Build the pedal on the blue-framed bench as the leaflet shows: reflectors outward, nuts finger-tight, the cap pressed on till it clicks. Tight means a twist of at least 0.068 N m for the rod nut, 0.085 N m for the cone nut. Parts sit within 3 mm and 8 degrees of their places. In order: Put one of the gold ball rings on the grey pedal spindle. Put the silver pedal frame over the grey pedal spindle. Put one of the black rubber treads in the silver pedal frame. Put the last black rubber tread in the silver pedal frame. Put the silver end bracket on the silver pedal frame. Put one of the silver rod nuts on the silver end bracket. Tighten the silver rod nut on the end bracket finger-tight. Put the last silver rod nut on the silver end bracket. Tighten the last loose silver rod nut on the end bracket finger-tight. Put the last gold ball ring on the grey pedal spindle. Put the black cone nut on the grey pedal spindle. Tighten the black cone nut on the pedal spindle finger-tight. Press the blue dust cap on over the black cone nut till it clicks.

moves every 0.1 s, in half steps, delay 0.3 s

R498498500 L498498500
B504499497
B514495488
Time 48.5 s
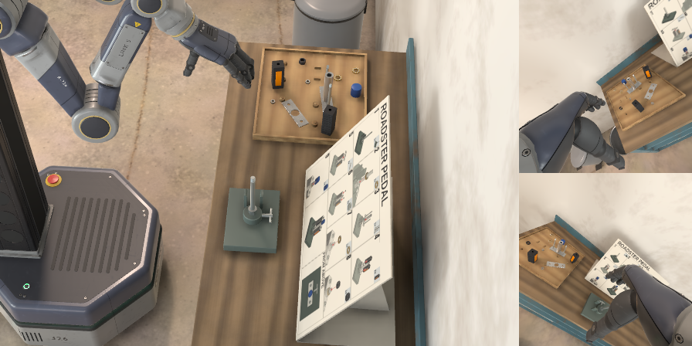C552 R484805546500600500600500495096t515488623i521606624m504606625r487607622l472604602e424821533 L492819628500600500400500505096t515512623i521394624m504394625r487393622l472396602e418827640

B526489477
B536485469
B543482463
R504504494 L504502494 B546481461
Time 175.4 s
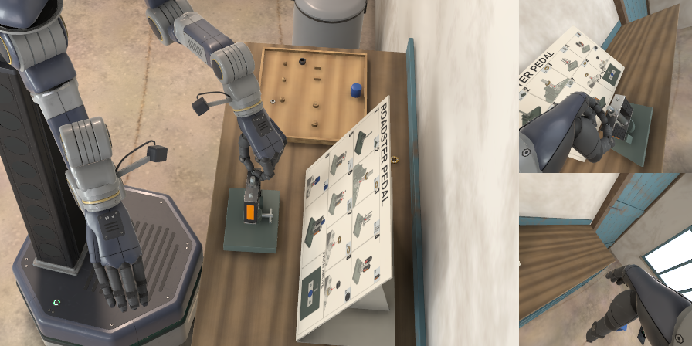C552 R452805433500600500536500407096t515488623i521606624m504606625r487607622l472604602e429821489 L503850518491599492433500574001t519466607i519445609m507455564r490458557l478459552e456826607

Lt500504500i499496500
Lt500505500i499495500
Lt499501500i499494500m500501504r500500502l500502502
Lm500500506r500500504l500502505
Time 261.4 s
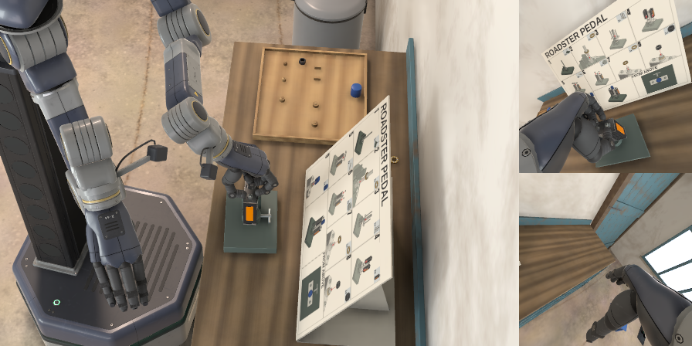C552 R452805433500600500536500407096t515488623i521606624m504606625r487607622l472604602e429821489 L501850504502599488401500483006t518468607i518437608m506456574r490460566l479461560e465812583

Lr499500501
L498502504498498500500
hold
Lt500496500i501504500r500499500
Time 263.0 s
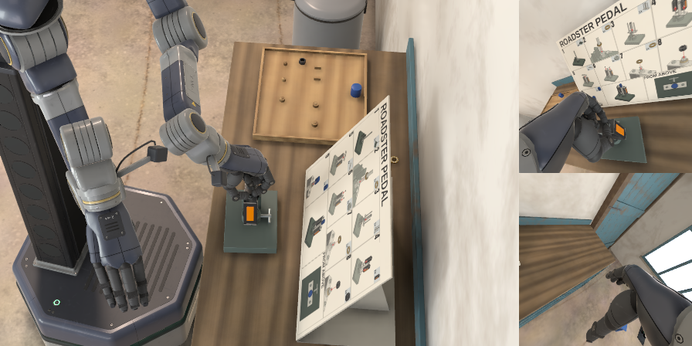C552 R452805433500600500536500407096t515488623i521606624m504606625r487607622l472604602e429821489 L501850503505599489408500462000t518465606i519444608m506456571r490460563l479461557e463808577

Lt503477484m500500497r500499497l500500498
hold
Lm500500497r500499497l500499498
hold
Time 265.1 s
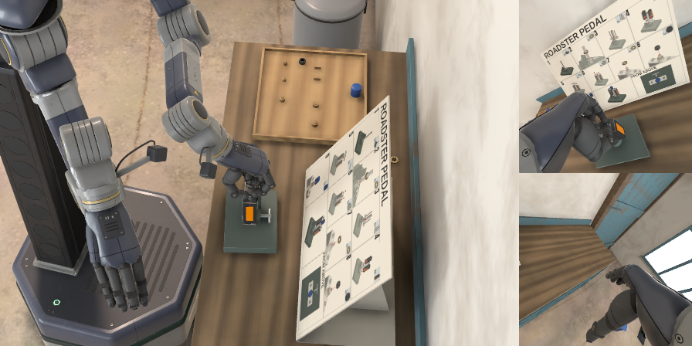C552 R452805433500600500536500407096t515488623i521606624m504606625r487607622l472604602e429821489 L501850504501599487401500487000t519465607i519444609m506455563r490458556l478459551e465813583

hold
hold
Lt499482489i504517488r500499499
Lt499493497i501507497r500499500
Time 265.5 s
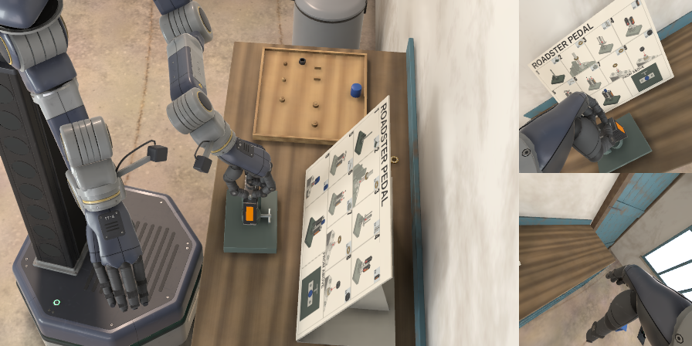C552 R452805433500600500536500407096t515488623i521606624m504606625r487607622l472604602e429821489 L501849504499599487400500502000t520465607i518444609m506455563r490458556l478459551e465815588

Lt500501500i500499500r500501500
Lt500502500i500498500r500501500
Lt501504500i500496500
Lt500505500i499495500
Lt499502499i499495499m500501505r500501502l500500503
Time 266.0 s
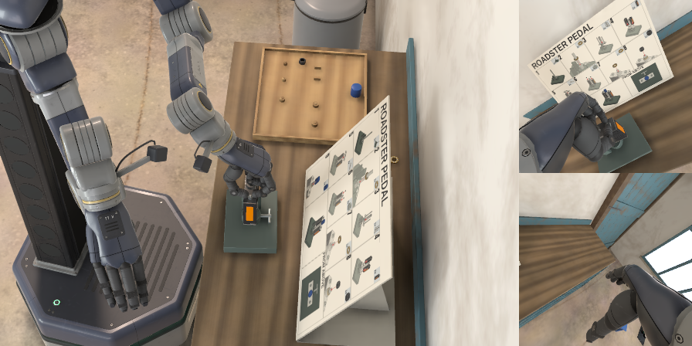C552 R452805433500600500536500407096t515488623i521606624m504606625r487607622l472604602e429821489 L501850504499599487400500503001t520465607i518444609m506455563r490458556l478459551e465815588

Lt498500499m500502507r500501506l500501503
Lm500501508r500501505l501502506
Lt498499500m500500506l500501503
Li500501500m500500504r500500502l500500503
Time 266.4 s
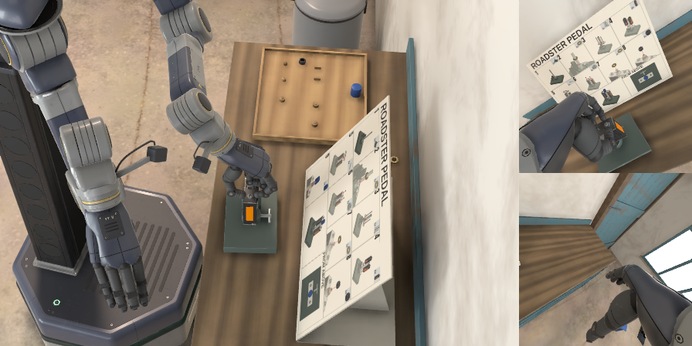C552 R452805433500600500536500407096t515488623i521606624m504606625r487607622l472604602e429821489 L501850503499599487400500503007t520469607i518438608m506456567r490459559l478459553e465815588

Li500501500r500500502l500500502
L498498502500494500500m500500502
L498498502500462500500r500500502
L496498502500432500500r500500502l501500501
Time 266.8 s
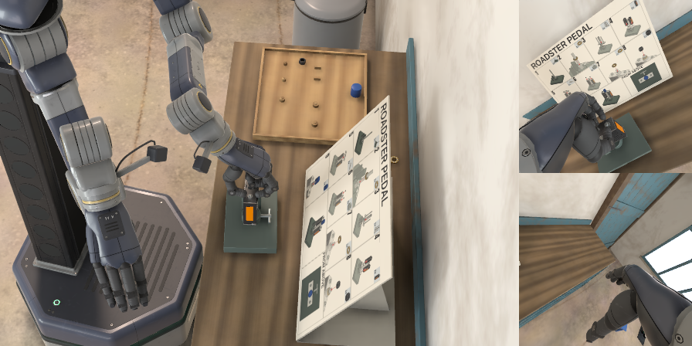C552 R452805433500600500536500407096t515488623i521606624m504606625r487607622l472604602e429821489 L501850503499599487400500503006t518468607i518438608m507457573r490459562l478460557e465815588

L496498502500450498500
L496498502r500500502
L498500504500498500500l500501501
hold
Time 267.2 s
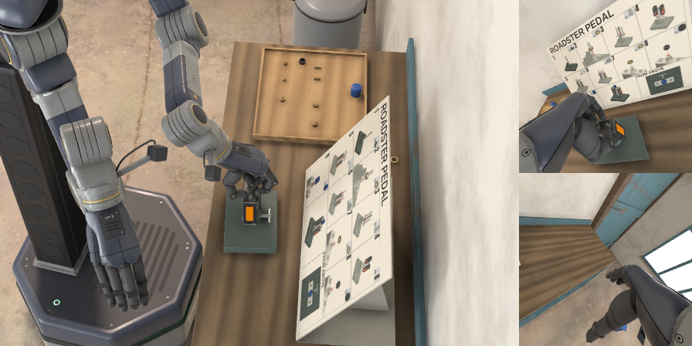C552 R452805433500600500536500407096t515488623i521606624m504606625r487607622l472604602e429821489 L501850503504599488405500469005t518468607i518438608m507457574r490459565l479460559e463810579

Lt500496500i501504500
L498500504500494500500i501505500
L498502504500488500500t500496500i501505500
L498502504500490500500i500505500
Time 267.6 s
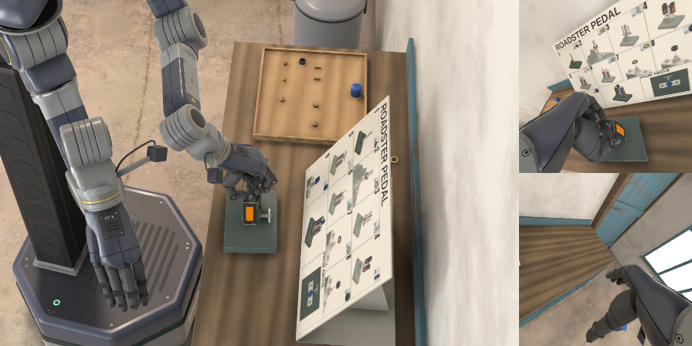C552 R452805433500600500536500407096t515488623i521606624m504606625r487607622l472604602e429821489 L501849504504599488405500468004t518467607i518439608m507457574r490460566l479461560e463810579

Lt500502500i500505500
L496502504t500502499i500501499
Lt501493495i502507495m500500498r500500498l500499498
Lt502484490i503514489m500500497r500500497l501500497
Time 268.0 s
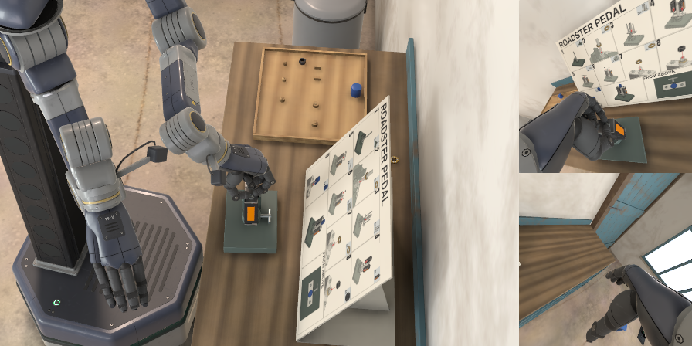C552 R452805433500600500536500407096t515488623i521606624m504606625r487607622l472604602e429821489 L501849503505599489407500463000t517465607i518444609m507456574r490459566l479461560e463809577

Lt503478486i504520486m500500497l501500497
Lm500500497r500500497l501500497
Lm500500497r500500497
Lt503479486m500500497l500500498
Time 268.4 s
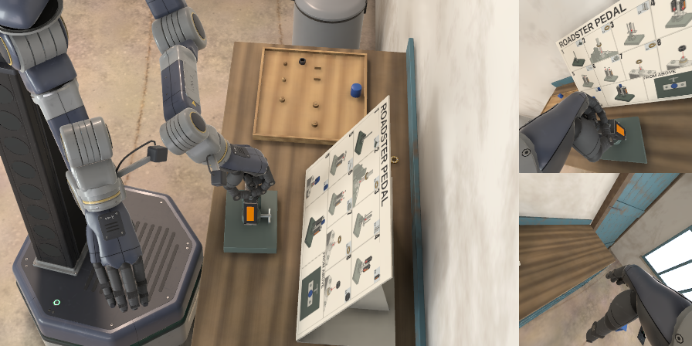C552 R452805433500600500536500407096t515488623i521606624m504606625r487607622l472604602e429821489 L501850504505599489407500463000t518463605i520447606m506456572r490459564l479461558e463809577

Li504519486m500500497r499500497l500500498
Lm500500497l500499498
hold
Li504519485m500500497r500499497l500499498
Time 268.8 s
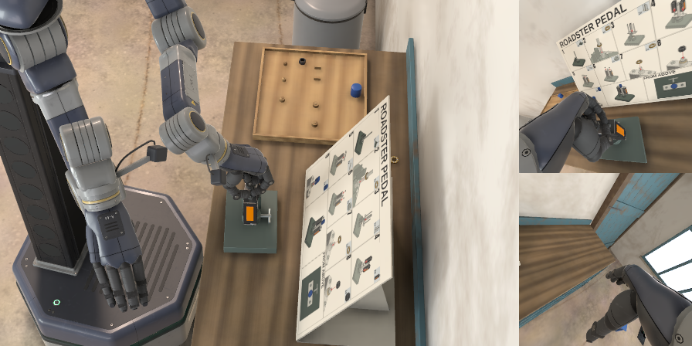C552 R452805433500600500536500407096t515488623i521606624m504606625r487607622l472604602e429821489 L501849504505599488407500463000t518463606i519447607m507456568r490460560l479461555e463809577

hold
hold
L496504504500502500500m500499498r500499499l500499499
L498504504500512500500
L498504504500524502500
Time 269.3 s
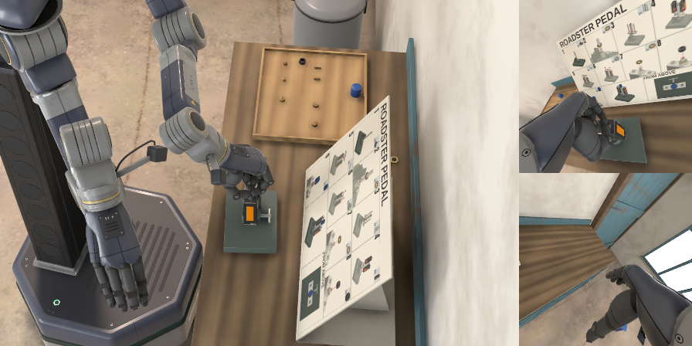C552 R452805433500600500536500407096t515488623i521606624m504606625r487607622l472604602e429821489 L501849504505599488407500462000t518463606i519447607m507456564r490459557l478459552e463809577

L498504504502528500500r500499499e511512525
L498504504502528500500
L498504504500528500500
L498504504500528500500
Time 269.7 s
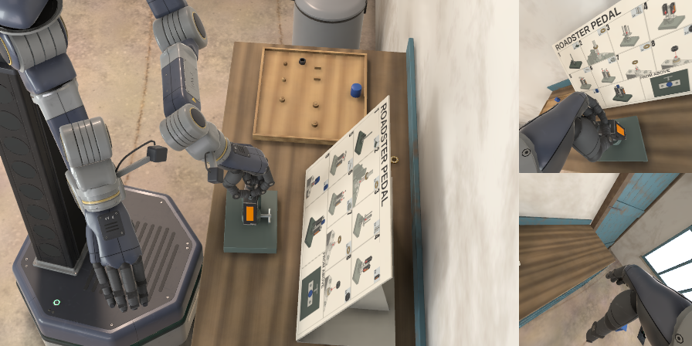C552 R452805433500600500536500407096t515488623i521606624m504606625r487607622l472604602e429821489 L501849504504599488404500471000t518463606i519447607m507455562r490458556l478459551e463811580

L498504502500528500500
L498504502500526500500
L498504502500516500500
hold
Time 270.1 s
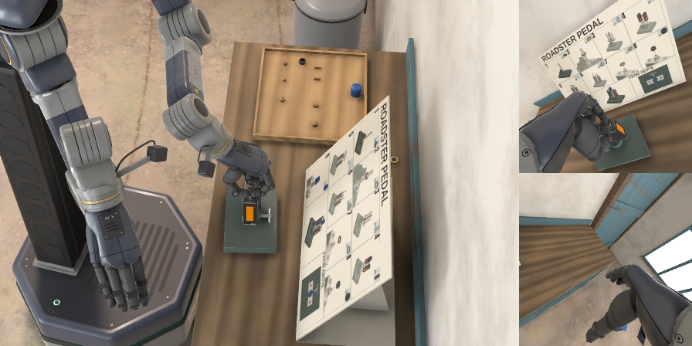C552 R452805433500600500536500407096t515488623i521606624m504606625r487607622l472604602e429821489 L501849504501599487400500491000t519463606i519447607m507455562r490457556l478458551e465813585

hold
Lt500484489i503515489
Lt500494497i501506497
Lt500501500i500499500
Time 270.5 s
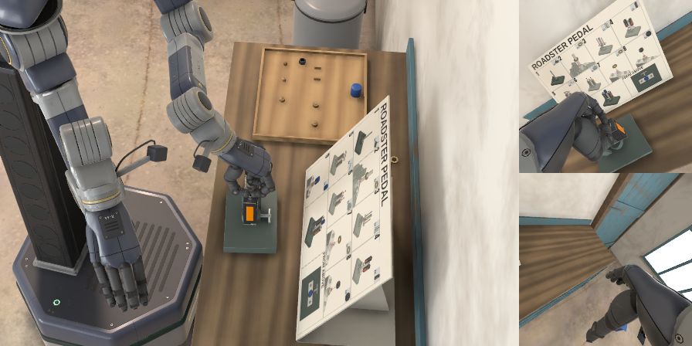C552 R452805433500600500536500407096t515488623i521606624m504606625r487607622l472604602e429821489 L501849504500599487400500503000t519463606i519447607m507455562r490457556l478458551e466815588

L496502502t500502500i500498500
Lt500504500i500496500
Lt500506501i499495500
Lt499508502i499493500m500501505r500500503l500500503
Lt499503501i499493501m500501506r500501504l500501503
Lt499500500i499494501m500500507r500502507l501502506
Li499498501m500500506r500501504
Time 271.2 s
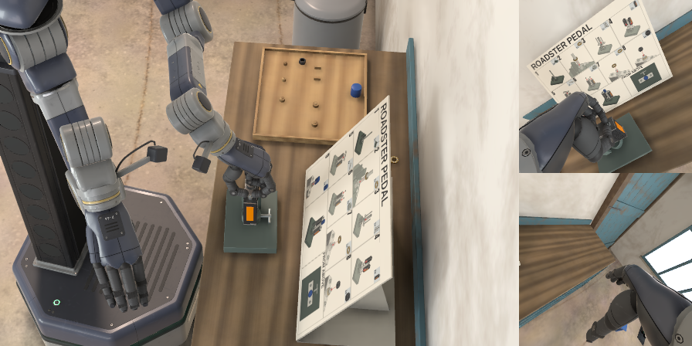C552 R452805433500600500536500407096t515488623i521606624m504606625r487607622l472604602e429821489 L501850503500599488400500504003t519467606i519443607m507455562r490457556l478458551e465815588

Li500501500m500500505r500500504l500500503
Lm500501504r500500502l500500502
L498498502500494500500m500500502r500500502
L498498504500462500500r500500502
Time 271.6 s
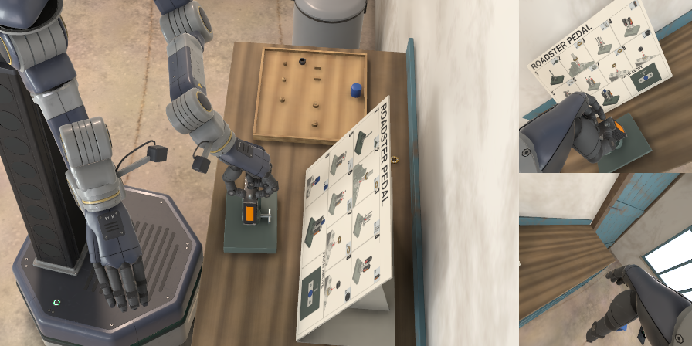C552 R452805433500600500536500407096t515488623i521606624m504606625r487607622l472604602e429821489 L501850504500599488400500504007t518468606i518437608m507456571r490459563l479460557e465815588

L496498504500434500500l500500501
L496498500500452500500r500501501
L496500502500482500500
L498500504
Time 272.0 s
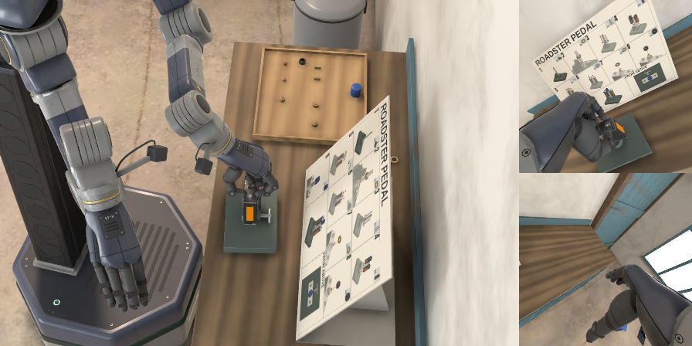C552 R452805433500600500536500407096t515488623i521606624m504606625r487607622l472604602e429821489 L501850504502599488401500484006t518468606i518438608m507456574r490459565l478460559e464811581

hold
L498500504500498500500t499496500i500504500
L498500502500490500500t499495500i500505500
L498500502500482500500i501505500
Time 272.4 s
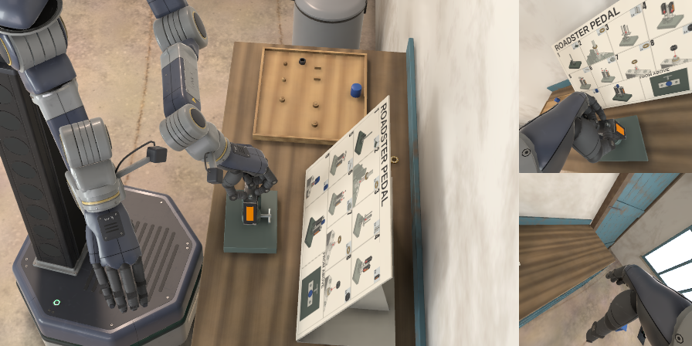C552 R452805433500600500536500407096t515488623i521606624m504606625r487607622l472604602e429821489 L501850504504599488405500469006t518468606i518438608m507456574r490460566l478460559e463810579

L496500502500486500500i500505500
Lt501500500i500505500
Lt501499498i501503498
Lt502490493i503510493m500500498r500499498l501500498
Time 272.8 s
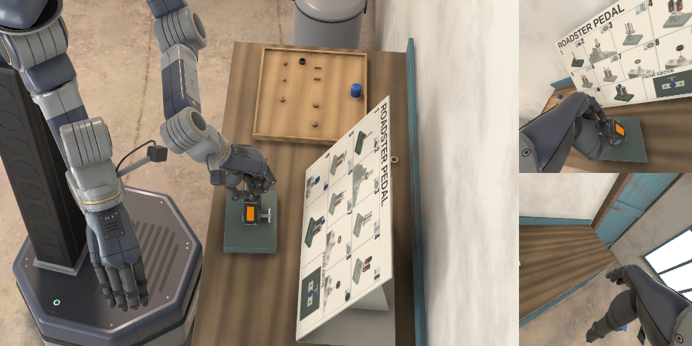C552 R452805433500600500536500407096t515488623i521606624m504606625r487607622l472604602e429821489 L501850503505599489407500462000t517464607i518442608m507456574r490460566l478460559e463808577

Lt502482488i504517487m500500497r500500497
Lt503479486i502519485m500500497r500500497l501500497
L496500504t503480488i500517488m500500497r500500497
Lt504480487i503519486m500500497r500500497l500500498
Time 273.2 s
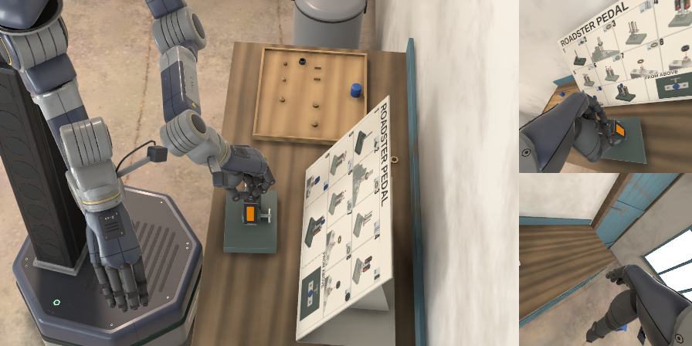C552 R452805433500600500536500407096t515488623i521606624m504606625r487607622l472604602e429821489 L501850503505599489408500460000t518463605i523447606m507456573r490459565l479460558e463808576

Lm500500497r500500497l500500498
Lm500500497r500500497l500500498
hold
Li505520484m500500497r500499497l500499498
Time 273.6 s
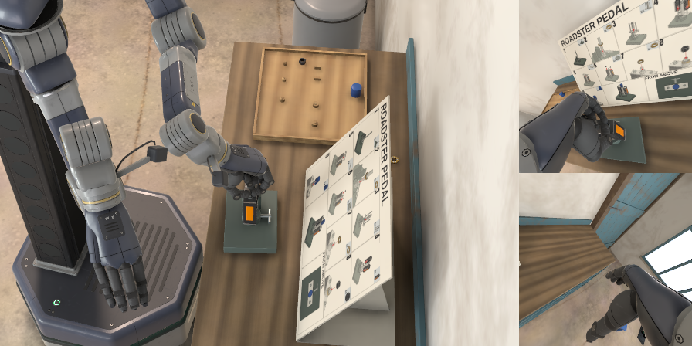C552 R452805433500600500536500407096t515488623i521606624m504606625r487607622l472604602e429821489 L501849503505599489408500460000t517462606i519447607m507456569r490460561l479460555e463808576

hold
Lm500500497l500499498
Lm500499498r499499499
hold
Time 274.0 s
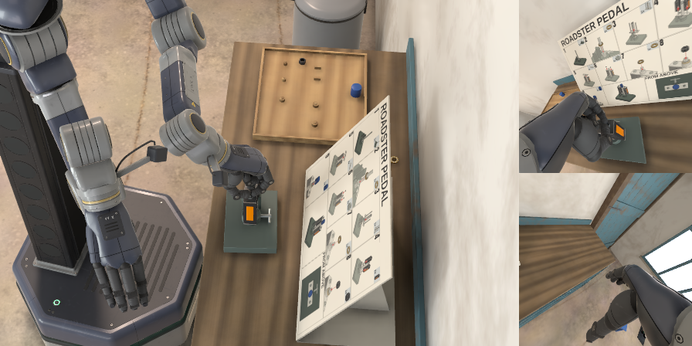C552 R452805433500600500536500407096t515488623i521606624m504606625r487607622l472604602e429821489 L501849503505599489408500460000t517462606i519447608m507456565r491459558l479460553e463808576

hold
Lt501489494i502511493
Lt500500499i500501500m500501500r501500500
Lt500502500i500499500
Lt500503500i499497500
Lt500505500i499495500
Lt500506501i499492501m500500502r499501502l500501502
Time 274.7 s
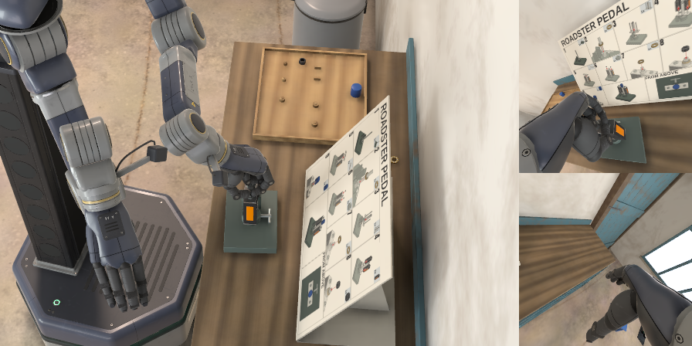C552 R452805433500600500536500407096t515488623i521606624m504606625r487607622l472604602e429821489 L501849504505599489408500460000t517462605i519447608m507455563r490458557l478459552e463808576

Li498492501m500500505l501502503
Lt500501501i499495500m500502508r499501506l500501505
Li500499500m499500510r500501504l500501503
Lm499499508
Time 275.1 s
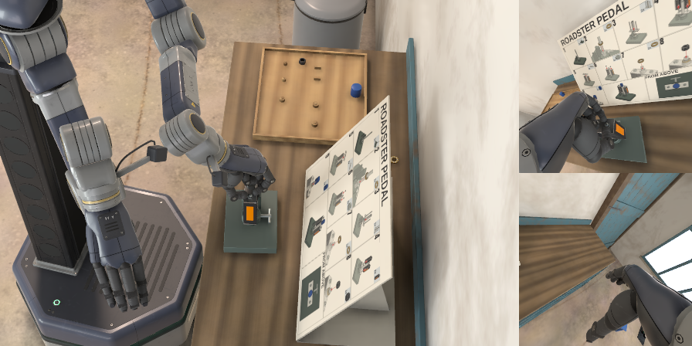C552 R452805433500600500536500407096t515488623i521606624m504606625r487607622l472604602e429821489 L500850504505599489408500460005t517468606i518440608m507456564r490459558l478460553e463808576

L500500504504500502500t501500500i500501500m499498508r500500502l500500502
L500500504514500507500m500498507r500500502l501500502
L498500502516498507500r500500502
Lm500499503r500500502l501500502
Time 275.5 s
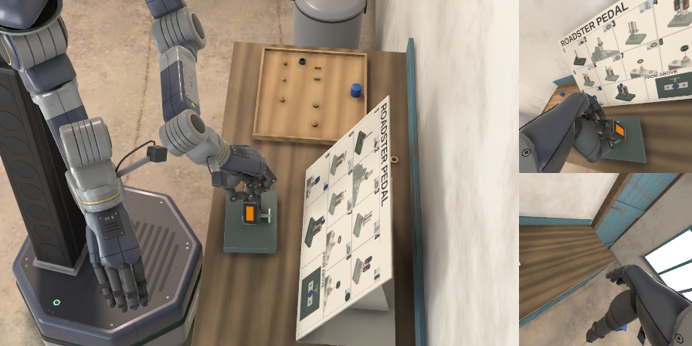C552 R452805433500600500536500407096t515488623i521606624m504606625r487607622l472604602e429821489 L501849503505599490408500460006t517468606i518437608m506457573r490460562l478461556e463808576

L498498502m500499501
L500500504m500500499r500500502l500500501
Lm500501498
L498500502500500500500m500501498
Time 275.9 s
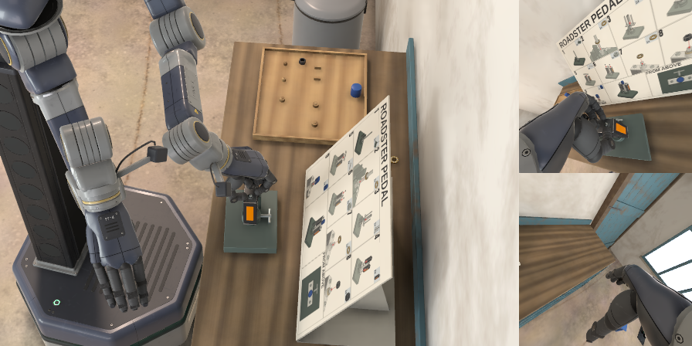C552 R452805433500600500536500407096t515488623i521606624m504606625r487607622l472604602e429821489 L500850504501600498408500460007t518468606i518437608m506455580r490460565l479461559e463804572

Lm500500499
L498498502m500500499r500499500
Lm500500499
Lt500495500i501505500m500501497
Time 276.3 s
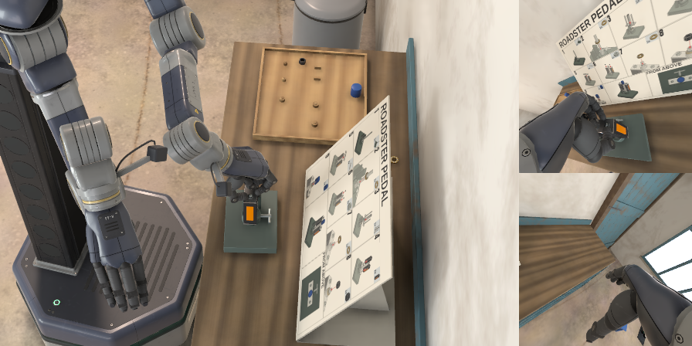C552 R452805433500600500536500407096t515488623i521606624m504606625r487607622l472604602e429821489 L501850504501600498408500460006t518468606i518438608m506456578r490460566l479461560e463804572

hold
Li501505500
Lt500502500i500505500
Lt500504500i500503500
Lt500498498i500503498m500500499r500500499l500500499
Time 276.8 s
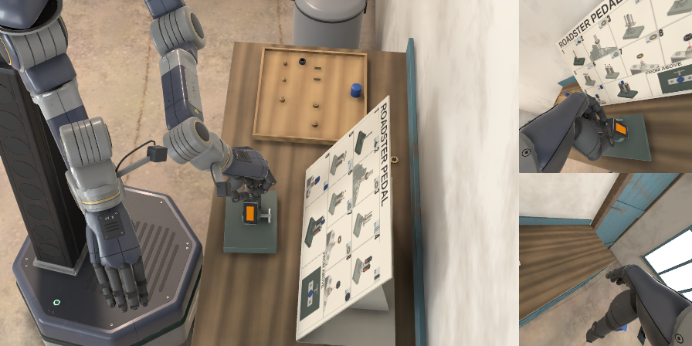C552 R452805433500600500536500407096t515488623i521606624m504606625r487607622l472604602e429821489 L501850504501600498408500460000t518464607i519442608m506457575r490459566l479461560e463804572

Lt500497498m500500498r500500498
Lt500496498i501503498m500500498r500500498l500500498
Lt500496499i501504498m500500498r500500498
Lt500495499i501505498m500500498r500500498l500499498
Lt501494498i501506497m500500497r500500497l501499498
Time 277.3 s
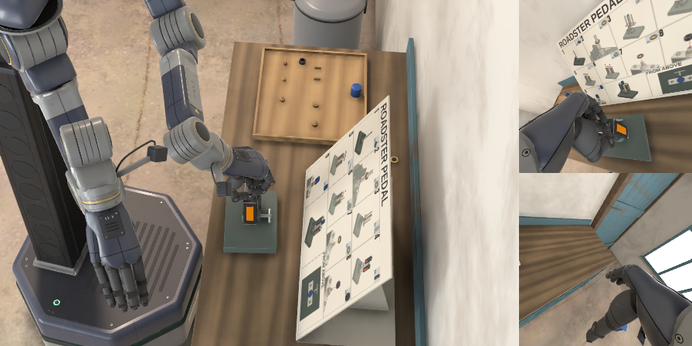C552 R452805433500600500536500407096t515488623i521606624m504606625r487607622l472604602e429821489 L501850504501600498408500460000t518465606i519444608m506457573r490459565l479461559e463804572

Lt500494497i501507496m500500497l501499498
Lt500493497i501508496m500500497r500499497l500499498
Lt500492496m500500497l500500498
hold
Lt501491495i502509494m500499498r500499498l500499498
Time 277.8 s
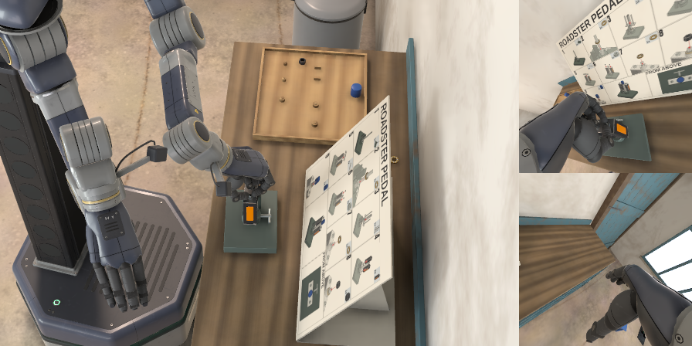C552 R452805433500600500536500407096t515488623i521606624m504606625r487607622l472604602e429821489 L501850504501600498408500460000t518465606i519445608m506457569r490459561l479460555e463804572

hold
Lt501490495i502510494m500499498r500499498l500499498
hold
Lt501489494i502511493m500500498r499499498
hold
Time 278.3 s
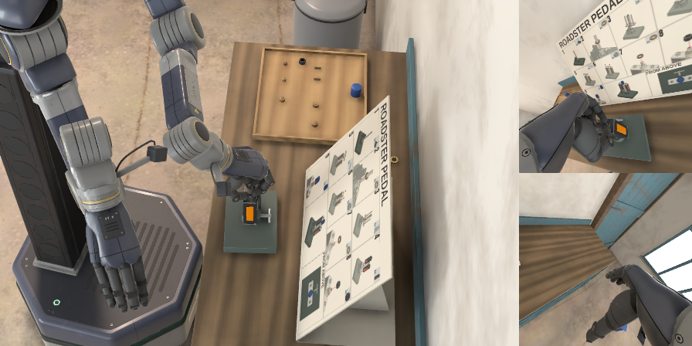C552 R452805433500600500536500407096t515488623i521606624m504606625r487607622l472604602e429821489 L501850504501600498408500460000t518465606i519445608m506456565r490458558l478459552e463804572

hold
Lt501487493i498512492m500499499l500500499
Lt501486492i497513492
Lt502485492i498513491
Lt504485491i502514491m500501501l501500501
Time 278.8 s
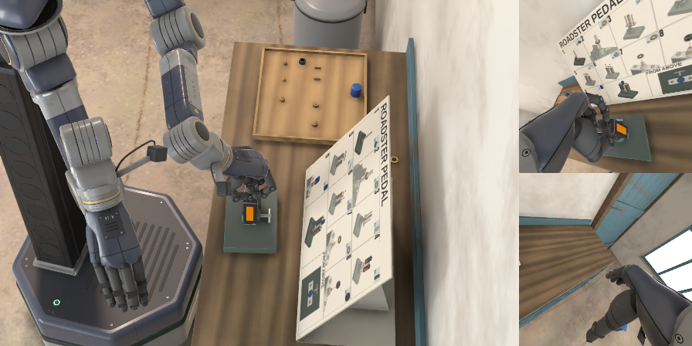C552 R452805433500600500536500407096t515488623i521606624m504606625r487607622l472604602e429821489 L501850504501600498409500460000t518465606i524446608m506455564r490457556l478459552e463804572

Lt504484490i502515490r500500501
L496500504500506500500t504483490m500501502r500501501
L498500504500518500500i504516489
L498500504500526500500t503482489
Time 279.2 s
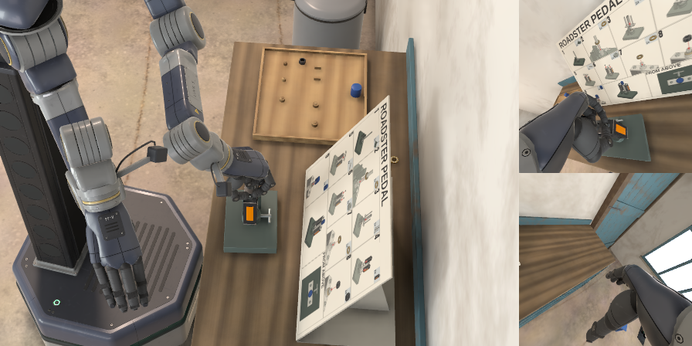C552 R452805433500600500536500407096t515488623i521606624m504606625r487607622l472604602e429821489 L501850503501600498408500460000t516465607i519445608m506455563r490457556l478459551e463804572

L498500504500528500500
L498500502500526500500t503481488i504517488
L498500502500526500500
L498502502500528500500t502480487i504518487m500500499
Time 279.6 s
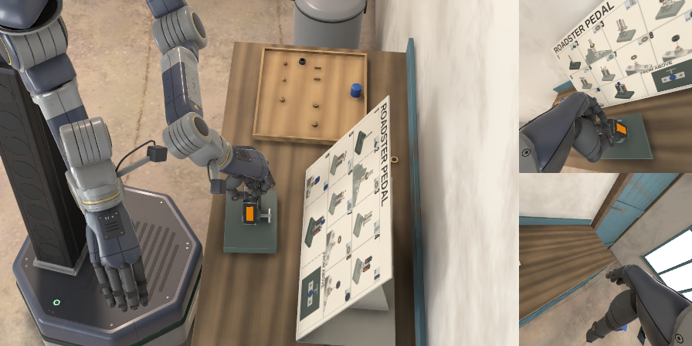C552 R452805433500600500536500407096t515488623i521606624m504606625r487607622l472604602e429821489 L501850504501600498404500473000t518465607i519445608m506456565r490458557l478459552e464808576

L500502502500528500500e513510525
L498502502500528500500t501479486i504519486r500499499
L498502502500528500500t501478485i505520485m500499499
L498502500500528500500
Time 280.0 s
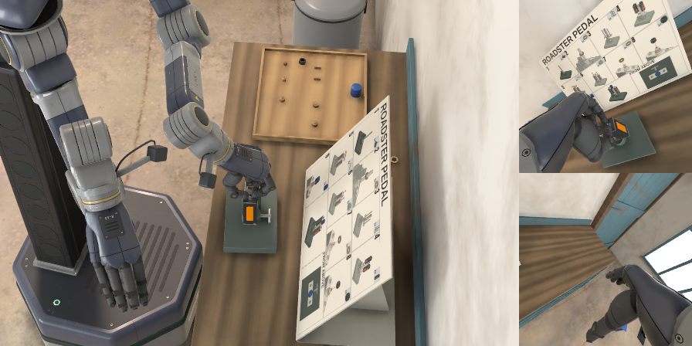C552 R452805433500600500536500407096t515488623i521606624m504606625r487607622l472604602e429821489 L501850504500600498400500491000t520465607i519445608m506456565r490458557l478459552e465810580

L498502500500528500500t500477484i505521484l500500499
L498502500500522500500
hold
hold
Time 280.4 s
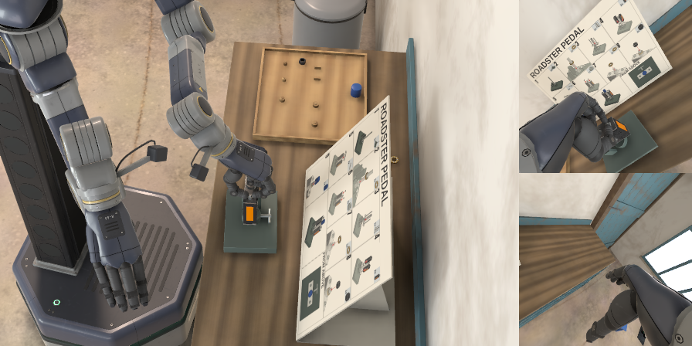C552 R452805433500600500536500407096t515488623i521606624m504606625r487607622l472604602e429821489 L501850504500600498401500512000t521465607i519445608m506455563r490457557l478459552e467813586

Lt499482488i504517488
Lt499493497i501506497
Lt500501500i500499500
Lt500502500i500498500
Lt501504501i500496500
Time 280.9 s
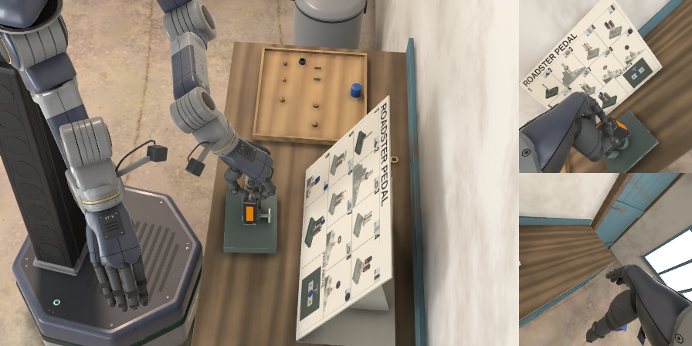C552 R452805433500600500536500407096t515488623i521606624m504606625r487607622l472604602e429821489 L501850504500600498402500521000t521465607i519445609m506455563r490457557l478459551e467814588

Lt500505500i499495500
Lt500503500
hold
hold
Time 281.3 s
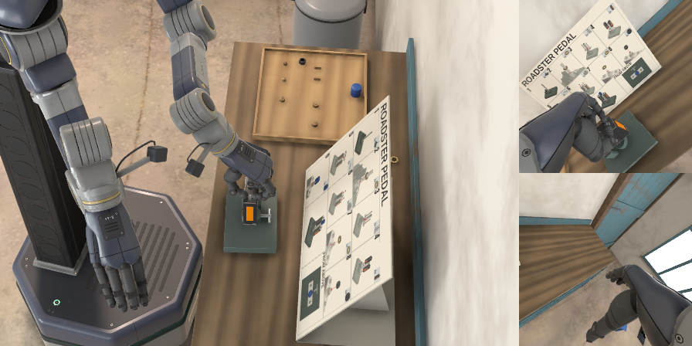C552 R452805433500600500536500407096t515488623i521606624m504606625r487607622l472604602e429821489 L501850504500600498402500521003t521467607i518442609m506455563r490457557l478459551e467814588

hold
L498496502
hold
L498498502500494500500t499499500i500499500m500501503r500501502l500501501
L498498502500462500500t498499500m500501506r500502503l501503503
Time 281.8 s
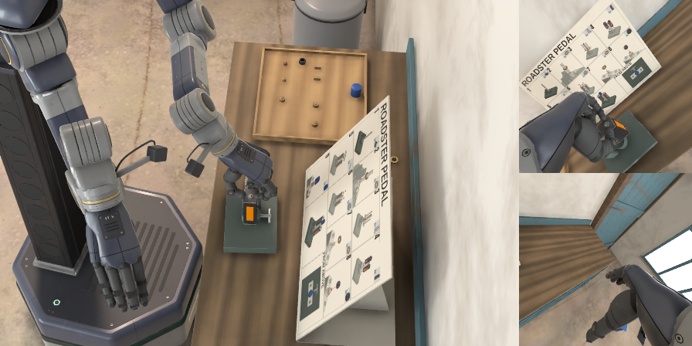C552 R452805433500600500536500407096t515488623i521606624m504606625r487607622l472604602e429821489 L501850504500600498402500521008t521470607i518439608m506455563r490457557l478459551e467814588

L498498504498434500500t497499499m500502507r500501503l501502505
L496498502500452498500t498499499m500500506r500501506
L496498502500482498500m500500505r500501505
L498498504500496500500t499499500m500500502r500501505l500499503
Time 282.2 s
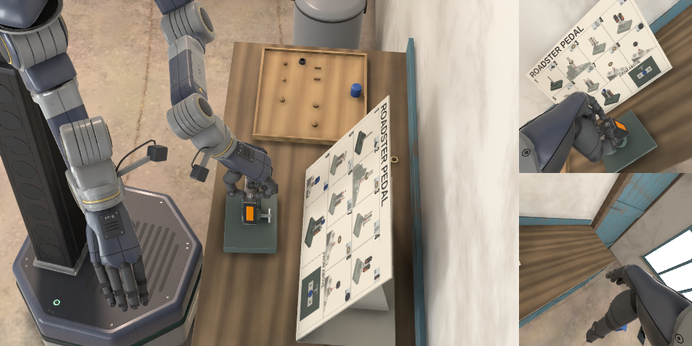C552 R452805433500600500536500407096t515488623i521606624m504606625r487607622l472604602e429821489 L501850504500600498400500502007t520469607i518438608m506456568r490459559l478461553e466812585

Lm500500502r500500502
Lt499502500i500498499r500500502l500500502
hold
Ll500500501
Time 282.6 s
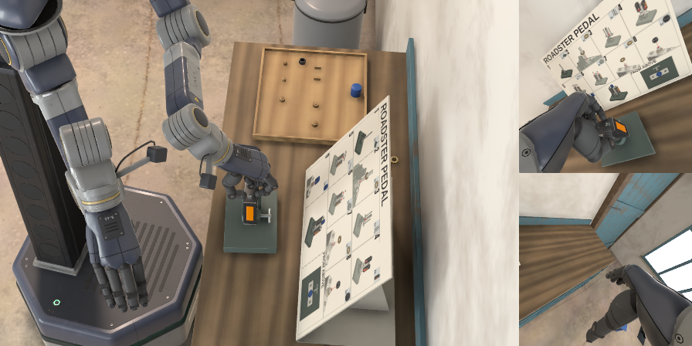C552 R452805433500600500536500407096t515488623i521606624m504606625r487607622l472604602e429821489 L501850504500600498401500486006t518468606i518438608m506457573r490460565l478461557e465809579

Ll501500501
L500492502t500501500
L500464504
L500436504
